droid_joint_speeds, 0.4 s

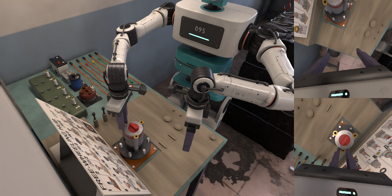R joints 87 3 -82 47 82 -94 109, 593 -49 978, 0 0 -100, 91 41 0, 23. L joints 82 39 -73 96 85 -102 170, 483 193 1007, 0 0 -100, -91 -41 0, 112. Torso joints 409. Base. Camera 919 358 1602, -56 -47 -68, -65 76 1

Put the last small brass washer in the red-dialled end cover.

[0.06, 0.07, 0.04, 0.12, 0.03, -0.09, -0.06, 0.82, 0.00, 0.00, 0.00, 0.00, 0.00, 0.00, 0.00, 0.13, 0.000, 0.000, 0.000, 0.000]
